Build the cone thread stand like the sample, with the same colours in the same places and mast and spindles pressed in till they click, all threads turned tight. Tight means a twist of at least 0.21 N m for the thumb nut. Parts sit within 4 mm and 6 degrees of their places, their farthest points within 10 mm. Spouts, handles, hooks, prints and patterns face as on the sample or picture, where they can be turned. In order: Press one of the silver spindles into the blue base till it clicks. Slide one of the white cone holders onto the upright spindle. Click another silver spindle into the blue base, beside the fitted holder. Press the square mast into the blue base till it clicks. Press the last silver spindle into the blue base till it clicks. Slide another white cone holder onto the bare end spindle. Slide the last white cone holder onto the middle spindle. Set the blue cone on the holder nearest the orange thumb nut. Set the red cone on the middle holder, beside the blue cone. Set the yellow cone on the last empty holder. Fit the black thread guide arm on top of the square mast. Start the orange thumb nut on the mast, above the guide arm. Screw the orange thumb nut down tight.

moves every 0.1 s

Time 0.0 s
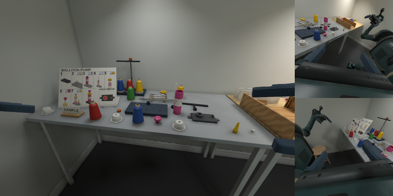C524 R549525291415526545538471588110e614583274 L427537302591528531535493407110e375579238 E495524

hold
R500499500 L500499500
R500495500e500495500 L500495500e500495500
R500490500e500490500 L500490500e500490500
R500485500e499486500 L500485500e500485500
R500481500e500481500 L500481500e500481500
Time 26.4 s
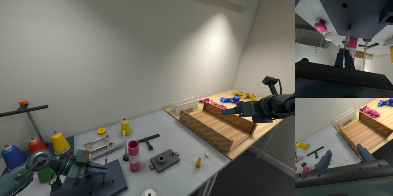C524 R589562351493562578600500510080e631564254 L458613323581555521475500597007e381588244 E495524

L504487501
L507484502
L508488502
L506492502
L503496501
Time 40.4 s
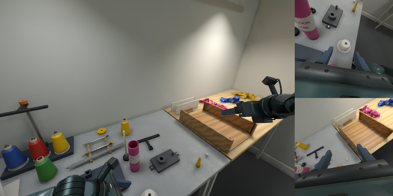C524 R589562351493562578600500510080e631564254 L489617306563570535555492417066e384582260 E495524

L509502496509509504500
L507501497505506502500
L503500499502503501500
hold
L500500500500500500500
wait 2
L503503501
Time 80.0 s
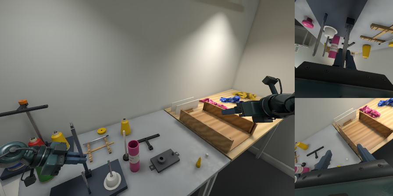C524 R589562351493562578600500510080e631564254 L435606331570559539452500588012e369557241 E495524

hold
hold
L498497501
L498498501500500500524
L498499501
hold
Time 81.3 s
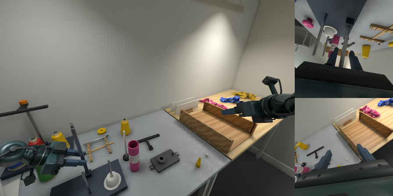C524 R589562351493562578600500510080e631564254 L434606331570560539452500588036e369557241 E495524

L489491494
L484487492500500501485
L481485492502503502500
L481486493504506504500
L484492498507509508500
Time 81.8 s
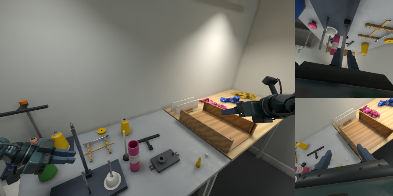C524 R589562351493562578600500510080e631564254 L426599327570561538455496589021e367553235 E495524

L489498502510512511500
L494501506513516513500
L496503507514518514500
L497504506514518514500e502500511
L498503505514518514500
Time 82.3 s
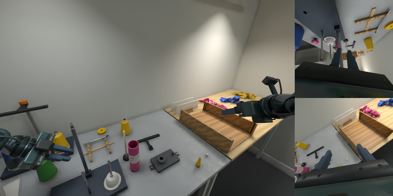C524 R589562351493562578600500509080e631564254 L422599330565569533487467594021e368554239 E495524

L497503505514519514500
L498503505514520513500
L498503504514520513500
L498502504514519512500
L498502504514519512500
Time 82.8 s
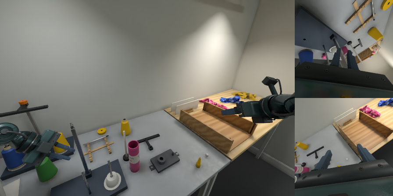C524 R589562351493562578600500510080e631564254 L421601332558576529530446579021e369555244 E495524

L498502504514520512500
L498502504514520512500
L499502505514520511500
L498502505513520511500
L497503506513520511500
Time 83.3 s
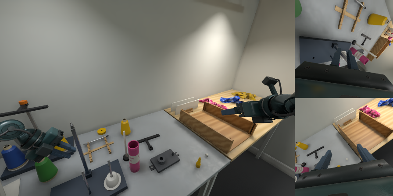C524 R589562351493562578600500510080e631564254 L420602334552581529567441545021e370556247 E495524

L497503507514520511500
L498504508514520511500
L497505510514520511500
L497506511514520511500
L497506512514520511500
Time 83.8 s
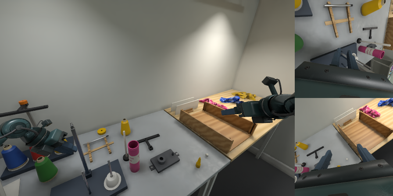C524 R589562351493562578600500510080e631564254 L418605339546583531587451500021e371557250 E495524

L496506513514520512500e503501508
L495507515514520512500e503500509
L494508518514520512500
L494510521514520512500
L494511524514520512500
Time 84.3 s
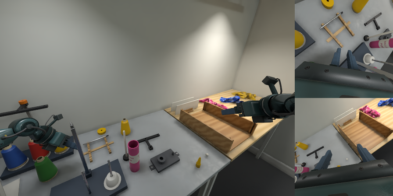C524 R589562351493562578600500509080e631564254 L416609348540584537587477457021e373559256 E495524

L493512525514519512500
L492513527515519513500
L491514530515519514500
L491514533514519514500
L491514533513517513500
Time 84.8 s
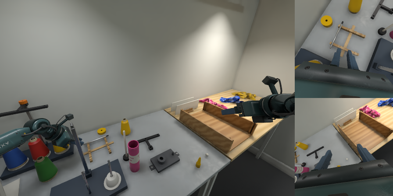C524 R589562351493562578600500509080e631564254 L411616364535582545567512426021e380564265 E495524

L491513529512514511500
L493510521508510508500
L496507514505506505500
L498503507
L499501502
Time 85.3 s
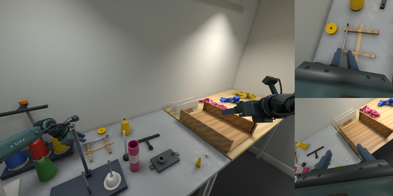C524 R589562351493562578600500510080e631564254 L408621374533580550551529419021e385567272 E495524

hold
hold
hold
L501503502
L503507504
L506514508500501500500
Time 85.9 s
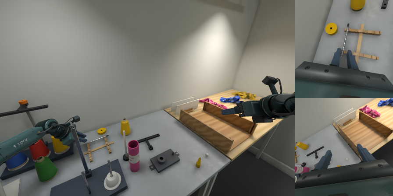C524 R589562351493562578600500510080e631564254 L409623375533580550552529419021e386567273 E495524

L507519511
L509521512
L508520513
L507517512
L506514509
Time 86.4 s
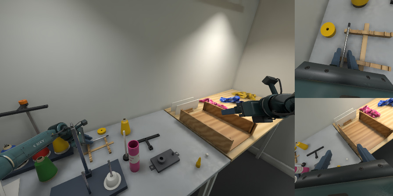C524 R589562351493562578600500510080e631564254 L413634381533580549551529419021e396572280 E495524

L503509506
L502505503
hold
hold
hold
L500500500500500499479
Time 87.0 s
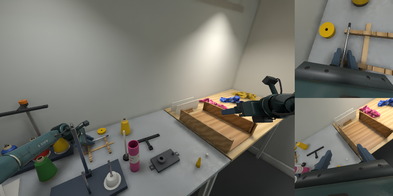C524 R589562351493562578600500510080e631564254 L414636382533580550551529419021e399573282 E495524

hold
hold
hold
hold
hold
L500497500
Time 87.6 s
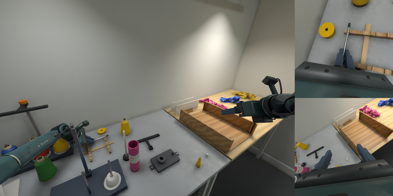C524 R589562351493562578600500510080e631564254 L414636382534580550551528419007e399573282 E495524

L500492500
L500484500
L502476499499499500500
L505467497497497499500
L509460495495494498500
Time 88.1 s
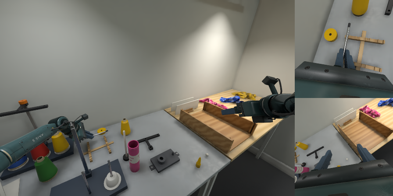C524 R589562351493562578600500510080e631564254 L415623382533581548554526420007e395569281 E495524

L514456493492491498500
L518454491490489497500
L519453489489487497500
L520453489488485496500
L521453488487484496500
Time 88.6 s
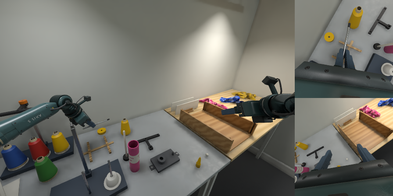C524 R589562351493562578600500510080e631564254 L425598377527588539573508432007e392556282 E495524

L523455488486484496500
L525454488486483495500
L524456487486481495500
L525458487485481495500
L525462487485481494500
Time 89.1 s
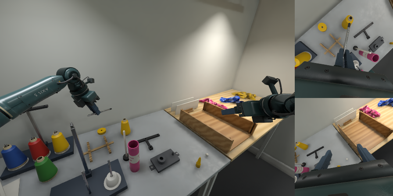C524 R589562351493562578600500509080e631564254 L439574370525594522591485460007e399542289 E495524

L525466486485480494500
L525470486485480494500
L525475486486481494500
L525479487486481494500
L525484487486480493500
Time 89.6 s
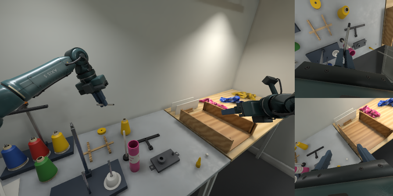C524 R589562351493562578600500509080e631564254 L452560363531595506595469502007e408534294 E495524

L525489486486480493500
L521493488487482494500e506496502
L517496491489485495500
L512499494492489496500
L508500495495494497500
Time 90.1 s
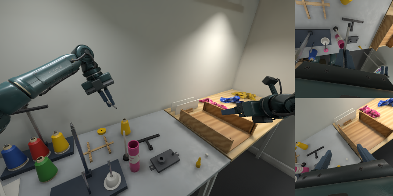C524 R589562351493562578600500510080e631564254 L462557357539592497587464534007e411533295 E495524

L503500498498497498500
hold
L500500500
hold
B500500501
B500500506
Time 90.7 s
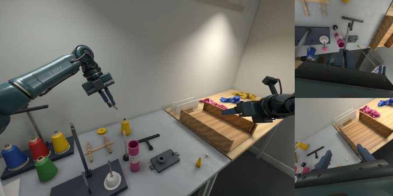C524 R589562351493562578600500510080e631564254 L462557357540591496586464536007e411533295 E495524

B500500515
B500500526
B500500538
B499500548
B499500556
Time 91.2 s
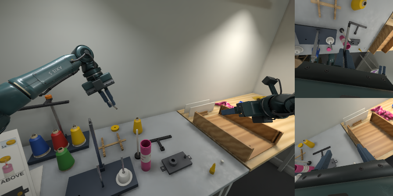C524 R589562351493562578600500510080e632564251 L462557357540592497586464536007e413533297 E495524

B500500564
B500499569
B500499574
B500500577
B500500579
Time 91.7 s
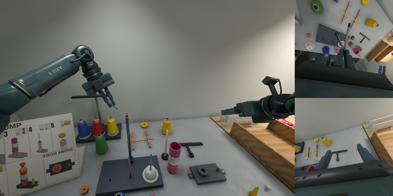C524 R589562351493562578600500509080e632564250 L462557357540591497586464536007e413533298 E495524

B500500579
B500500577
B500500573
B500500570
B500500563
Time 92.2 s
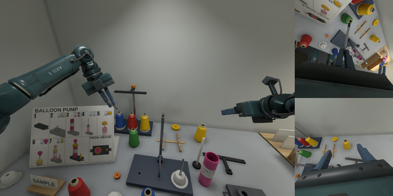C524 R589562351493562578600500509080e632564251 L462557357540591497586463536007e413533297 E495524

B500500555
B499500547
B499500536
B500500525
L500500500500500501500 B501500514
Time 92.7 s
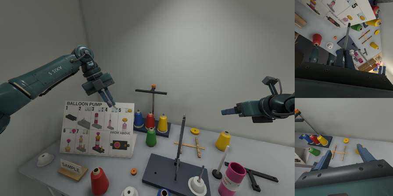C524 R589562351493562578600500509080e631564254 L462557357540591497586463536007e412533296 E495524

hold
hold
hold
hold
hold
L503501499498498499500
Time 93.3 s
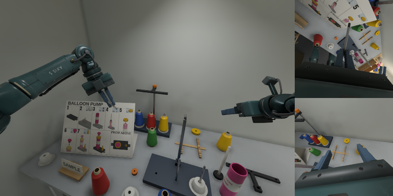C524 R589562351493562578600500510080e631564254 L462557357540592497586464536007e411533295 E495524

L506502497496495498500
L511504494493491496500
L516507492490487494500
L522513489488483492500
L526518487486481491500
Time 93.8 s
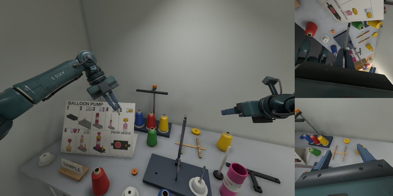C524 R589562351493562578600500510080e631564254 L470561354548587492574464557007e410537295 E495524

L527524485485481491500
L528528484485481491500
L530533483485481491500
L531535483485482490500
L532537483485482490500
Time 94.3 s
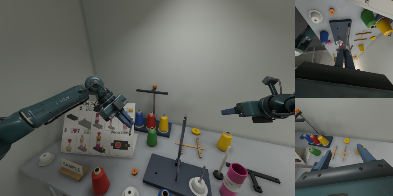C524 R589562351493562578600500510080e631564254 L486576345566575489542475587007e405552293 E495524

L532538484486483490500
L533538483486485490500
L534535483487486490500
L532531484488488491500
L527525486491491493500
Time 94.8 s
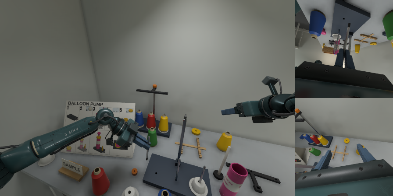C524 R589562351493562578600500510080e631564254 L503596337580559493513494599007e405568289 E495524

L519517490494494495500
L511509494497497497500
L505505497498499499500
L502502499
hold
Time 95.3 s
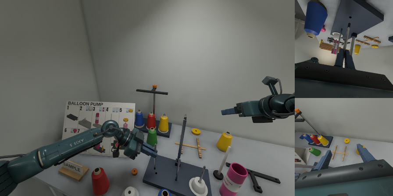C524 R589562351493562578600500510080e631564254 L509601333584554494507500600007e406573288 E495524

hold
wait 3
L499504500
L497509500
L495511499
L496510499
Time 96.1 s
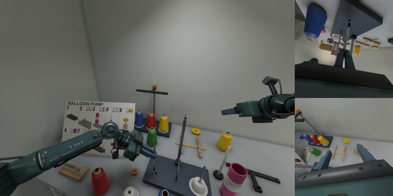C524 R589562351493562578600500510080e631564254 L508604333584555494507500600007e406574287 E495524

L502509499
L507508500
L508506500
L507505501
L506504501
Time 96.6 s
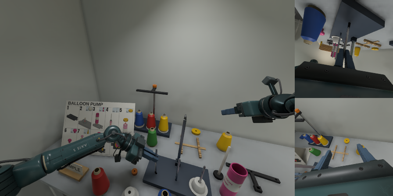C524 R589562351493562578600500510080e631564254 L511608333584555494507500600007e408576288 E495524

L505503500
L503503500
L501504500
L500506500
L499508500
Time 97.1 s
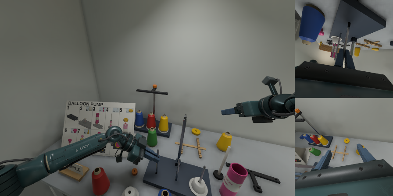C524 R589562351493562578600500510080e631564254 L512609334584555494507500600007e409576288 E495524

L499509500
hold
hold
hold
hold
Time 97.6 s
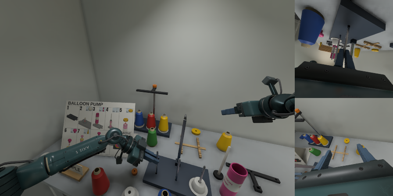C524 R589562351493562578600500510080e631564254 L512611333584555494507500600007e409577287 E495524

hold
L500501500
L500503500
L501507500
L501510500
L501512500501500499500
